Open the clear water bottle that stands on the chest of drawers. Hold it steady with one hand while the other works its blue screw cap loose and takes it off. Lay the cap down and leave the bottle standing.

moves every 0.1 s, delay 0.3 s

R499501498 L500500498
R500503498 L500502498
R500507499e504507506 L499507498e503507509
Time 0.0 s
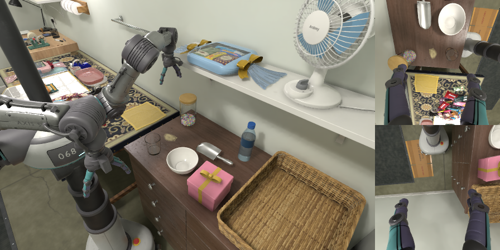C540 R456600322500600500572500570083t500450596i508549597m492549597e400557322 L483601453500600500428500430083t500550596i508451597m492451597e467555396

R500513499e503514506 L499513498e503514509
R500519498e503519506 L500518498e503520509
R500524498e503521505 L500523498e504522509
R499527498e503521504 L500526498e504523509
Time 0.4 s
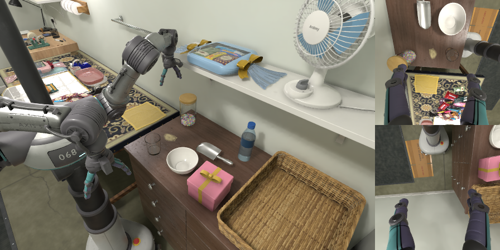C540 R456603323500600500572500570083t500450596i508549597m492549597e400560322 L483604453500600500428500430083t500550596i508451597m492451597e467558397

R499524498e503521505 L499523498e503522508
R500523498e503521505 L499522497e503522508
R500521498e503521506 L500520497e503521508
R500520498e503520506 L500519498e503521509
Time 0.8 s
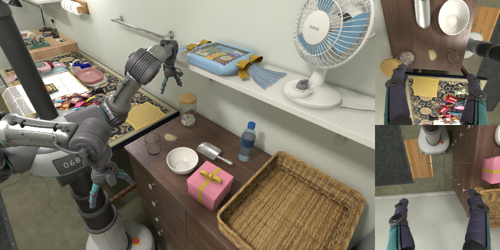C540 R456613322500600500572500570083t500450596i508549597m492549597e400569322 L483615453500600500428500430083t500550596i508451597m492451597e467567397

R499521498e503520505 L500520498e503521509
R499522499e503521505 L500521498e503522509
R500521498e503521505 L499520498e503522509
R500520498e503521506 L499520498e503522509
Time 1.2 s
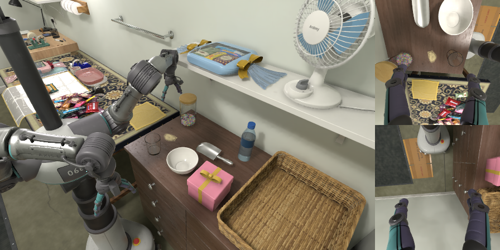C540 R456622322500600500572500570083t500450596i508549597m492549597e400578322 L483624453500600500428500430083t500550596i508451597m492451597e467576397

R500521498e503521506 L500521498e503522508
R500522499e503521505 L500520498e503522508
R499521499e503521505 L500519498e503521508
R499521498e502521505 L499520498e503522508
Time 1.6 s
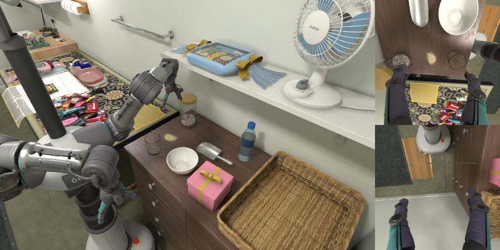C540 R456631322500600500572500570083t500450596i508549597m492549597e400587322 L483633453500600500428500430083t500550596i508451597m492451597e467585397

R500518498e503521506 L499518498e502522508
R500513498e503518506 L500513498e502518508
R499507499e503510505 L500506498e502510508
Re503503505
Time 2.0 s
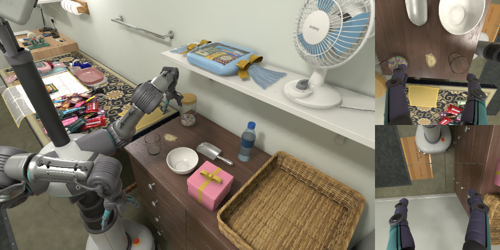C540 R456640322500600500572500570083t500450596i508549597m492549597e400596322 L483641453500600500428500430083t500550596i508451597m492451597e467594397

R500502498
hold
hold
R499500498501504498500 L504501497500499497500
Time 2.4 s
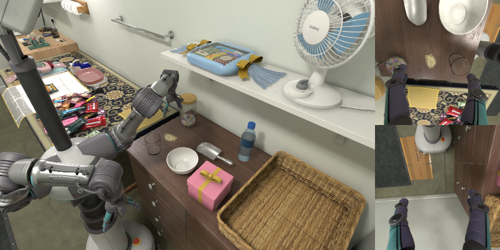C540 R456641322500600500572500570083t500450596i508549597m492549597e400599322 L483642452500600500428500430083t500550596i508451597m492451597e467597397

R499498498502509495500t500504500i500496500m500496500 L509501496500497494500
R498496498504516490500t500508500i500493500m500493500 L518501493499495489500
R498494498506523485500t500510500i500490500m500490500 L526502490498492484500
R497491497510531482500t500511500i500489500m500489500 L534503488496490479500
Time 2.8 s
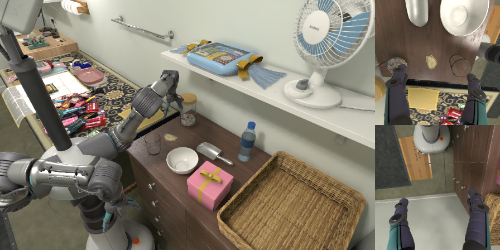C540 R456641322503600501576497565083t500451596i508548597m492548597e398598322 L485643452504600500430503429083t500550596i508451597m492451597e467597396

R497490497514535480500t500509500i500489500m500489500 L540505486495489475500
R497490497517536479500t500507500i500490500m500490500 L542506486493488473500e502500505
R497490496521535479500t500505500i500496500m500496500 L542506486492488473500e504501507
R496490496525534480500t500505500i500496500m500496500 L543506486491489474500e504500511
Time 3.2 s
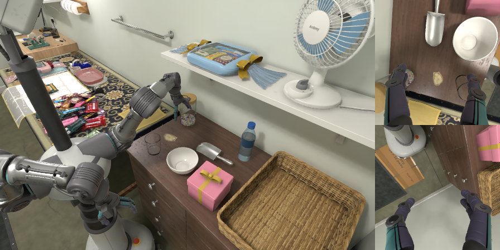C540 R456637322531595508591468525061t500463596i508536597m492536597e387592321 L500644448534594498444518420083t500550596i508451597m492451597e465596395

R496489496527532481500i500493499m500493499 L543507486490490474500e505501515
R496490496530529482500t500496500i500499500m500499500 L543508487489491473500e508503520
R496490495533527482500t500498500i500500499m500500499 L544509487488492473500e513507523
R496491494535524483500t500501499i500502500m500502500 L544510487487493474500e519513524
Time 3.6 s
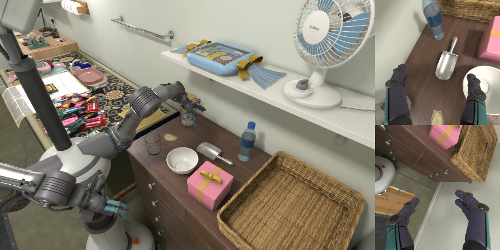C540 R455632321563577515576445464049t500469597i508529597m492529597e373589319 L519646443568573495467525409083t500550596i508451597m492451597e465596396

R496491494536521483500 L543510487487494474500e524519523
R495492494537518484500 L542511488487495474500e528526522
R494493494537514485500 L541511490486496475500
R495495494533510487500t500501500 L535510492488497478500
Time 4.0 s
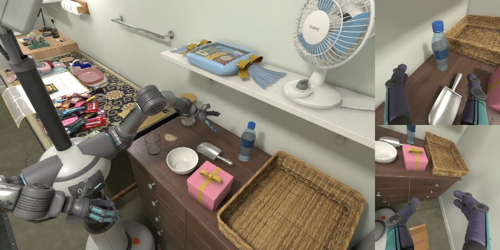C540 R453627320585548521541464416049t500469596i508529597m492529597e362593309 L539650438591540493485517403083t500550596i508451597m492451597e471600404

R496496494527507489500 L527508494491498483500
R497497495519504493500 L518506496494499488500
R498499496511502496500 L511504497496499493500
R499500498505501498500 L505502498498500497500
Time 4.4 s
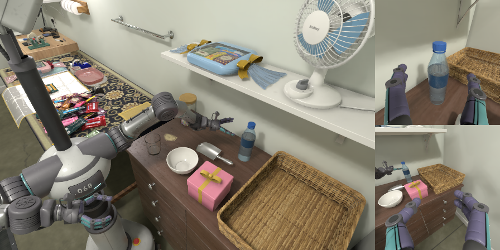C540 R451624318595520522522504403048t500470596i508529597m492529597e356608293 L555654436599508493493503400083t500550596i508451597m492451597e481611411

hold
hold
L499500498500500500500
hold
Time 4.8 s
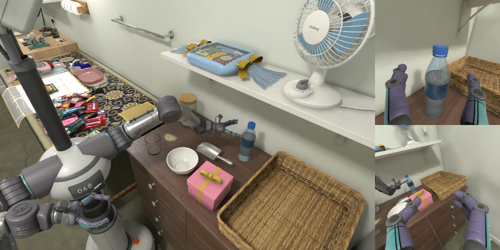C540 R451623318597514522520514403048t500470596i508529597m492529597e356612290 L558655436600501494494500400083t500550596i508451597m492451597e483615413

R500501497
R500502496 L500500498
hold
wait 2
L502507498
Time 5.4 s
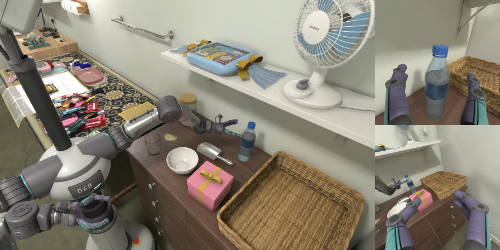C540 R451623317597514522520514403048t500470596i508529597m492529597e356613290 L558655435600501494494500400083t500550596i508451597m492451597e483615413

L505514497
L510524496
L516531495e511533516
L523530495e509538523
L527524494e506539524
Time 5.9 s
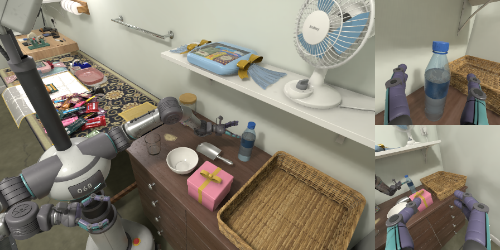C540 R451623317597514522520514403048t500470596i508529597m492529597e356613290 L559659435600501494494500400083t500550596i508451597m492451597e485620414

L526514495e504536518
L522505497e503531510
L515501497e502524505
L508499497t500498500i500502500m500502500
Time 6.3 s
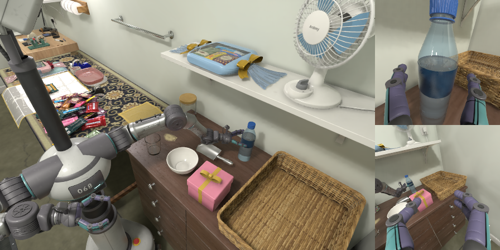C540 R451623317597514522520514403048t500470596i508529597m492529597e356612290 L570671434600501494494500400083t500550596i508451597m492451597e488634422

L502499497t500495500i500505500m500505500
Lt500495500i500505500m500505500
Lt500495500i500505500m500505500
Lt500496500i500504500m500504500
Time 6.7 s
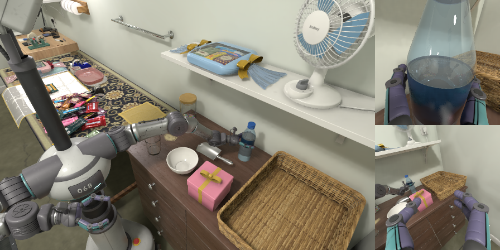C540 R451623317597514522520514403048t500470596i508529597m492529597e356613290 L577672434600501494494500400083t500549596i508452597m492452597e489640422

Lt500496500i500504500m500504500
Li500504500m500504500
Lt500497500i500504500m500504500
Li500504500m500504500
Lt500497500i500504500m500504500
Lt500497500i500504500m500504500
Lt500497500i500504500m500504500
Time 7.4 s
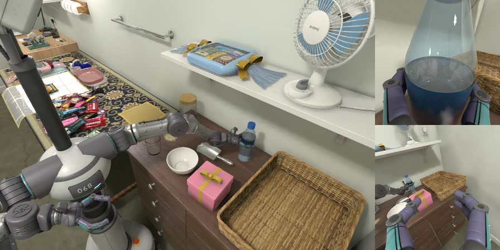C540 R451623317597514522520514403048t500470596i508529597m492529597e356613290 L577672434600501494494500400065t500539596i508463597m492463597e489640422

Lt500497500i500504500m500504500
Lt500497500i500505500m500505500
Lt500497500i500505500m500505500
Lt500501500i500505500m500505500
Lt500502500i500505500m500505500
Lt500500499i500500499m500500499
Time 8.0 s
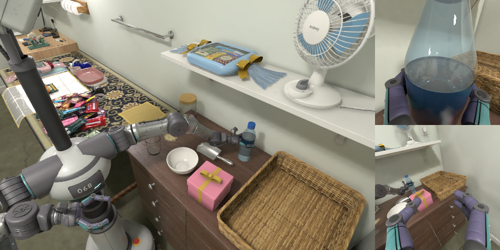C540 R451623317597514522520514403048t500470596i508529597m492529597e356613290 L577672433600501494494500400055t500535596i508469597m492469597e489640422

Lt500483499i500509499m500509499
Lt500468494i500519497m500519497
L498500498t500461487i500528492m500528492
Lt500467489i500529492m500529492
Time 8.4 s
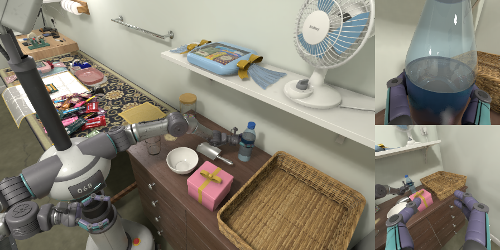C540 R451623317597514522520514403048t500470596i508529597m492529597e356613290 L577672434600501494494500400052t500535596i508471596m492471596e489640422

Lt500468487i500532489m500532489
hold
hold
L497498498
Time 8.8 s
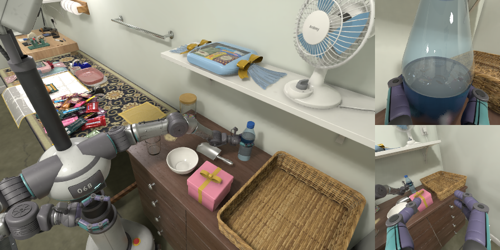C540 R451623317597514522520514403048t500470596i508529597m492529597e356613290 L577672433600501494494500400038t500525595i508476596m492476596e489640422

L497495498
L498490498500501499500
L497484497500502499500
L496480495500502500500
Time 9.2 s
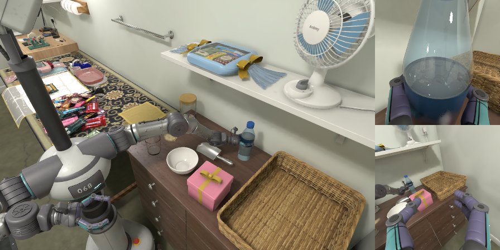C540 R451623317596514522520514403048t500470596i508529597m492529597e356613290 L577671434600501494494500400037t500525594i508477596m492477596e489639422

L494476493500503500500
L491472491500504500500
L488470488500506500500
L484468484500507500500
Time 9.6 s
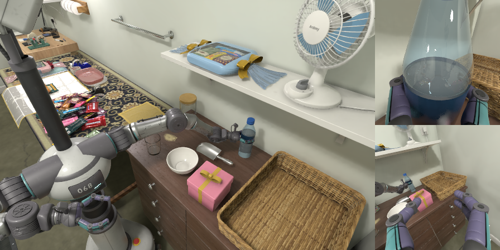C540 R451623317597514522520514403048t500470596i508529597m492529597e356613290 L576663433600500490490500400037t500525594i508477596m492477596e487633423

L479468480500509500500
L473469474501511500500
L469470470501513500500e484467486
L464472466500516500500e486470473
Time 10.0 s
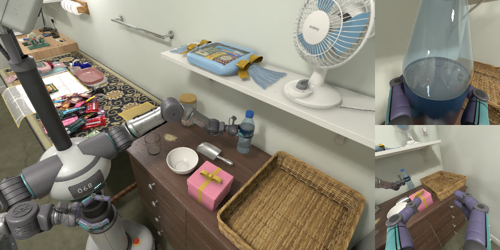C540 R451623317597514522520514403048t500470596i508529597m492529597e356613290 L570650427598500480480500402037t500525594i508477596m492477596e482618423

L461476462500518501500e486474470
L459480460500520501500e486479473
R499500498 L458483459500521500500e486484476
L458486458500522500500e486488480
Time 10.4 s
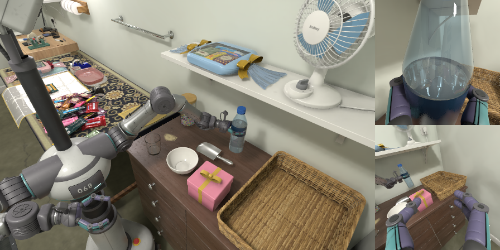C540 R451623317597514522520514403048t500470596i508529597m492529597e356613290 L555639413591500458458500409037t500525594i508477596m492477596e474603413

L458488458500523500500e488491481
L457491458500523500500e489493482
L457494457501523500500e488493486
L457495456501523500500e488494491
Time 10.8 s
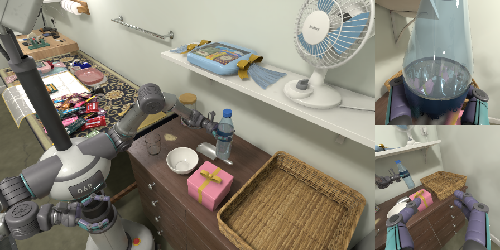C540 R451623317597514522520514403048t500470596i508529597m492529597e356612290 L536632395573500432432500427037t500525594i508477596m492477596e467596401

L457497457500523500500e488494492
L457499457500522501500e489496491
L457501456500521500500e489497490
L457504456500520500500e489498488
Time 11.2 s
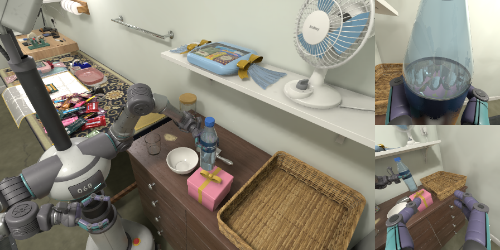C540 R451623317597514522520514403048t500470596i508529597m492529597e356612290 L518630377547500412412500453037t500525594i508477596m492477596e460592394

L457506456501519500500e490500486
L458508456501517500500e490501485
L458511457500515500500e491501488
L458515458500513500500
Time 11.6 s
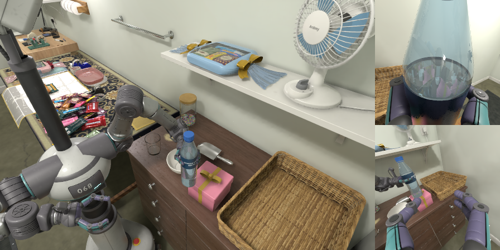C540 R451623317597514522520514403048t500470596i508529597m492529597e356612290 L499631359520500402402500480037t500525594i508477596m492477596e453591387

L459518460500511500500
L462522463501508500500e499507486
R500501498 L466525466501505500500e504508488
R502501500500502499500 L471528471e510511487
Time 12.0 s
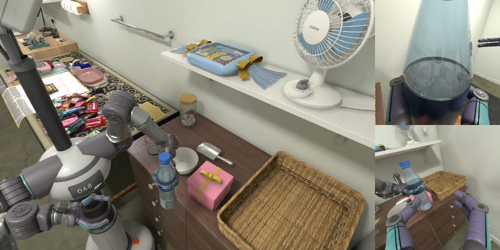C540 R451623317597514522520514403048t500470596i508529597m492529597e356612290 L481637341500500400400500500037t500525594i508477596m492477596e447592379

R505502503500505499500 L477530477e517514488
R509504508500510499500 L483530483e520518487
R512506512500515499500 L488529487e522520488
R514509513500518498500 L492527491e524520491
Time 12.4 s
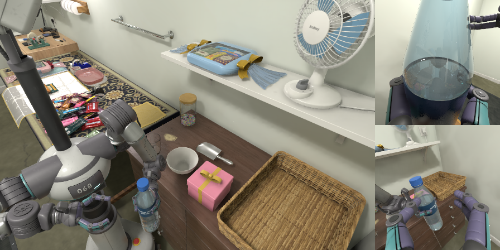C540 R452623318597513519517513402048t500470596i508529597m492529597e357612290 L468649328496500400400500504037t500525594i508477596m492477596e450597373

R515513514500519497500 L495524494e521520492
R515515514500519497500 L497520496
R513516512500519497500 L498515497
R510514509500517498500 L499510498
